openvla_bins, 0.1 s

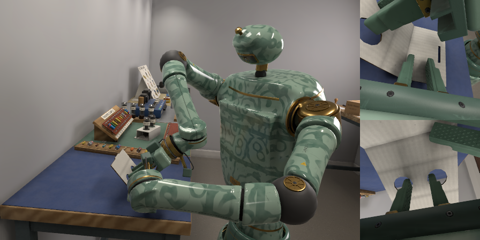R -132 155 816, -81 56 17, -4 24 -97, 31. L -72 214 785, -2 31 95, 100 8 -1, 22. Base. Camera 421, 8 -97 -24

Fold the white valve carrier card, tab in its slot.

128 128 128 128 128 128 60 128 128 128 128 128 128 51 128 128 128
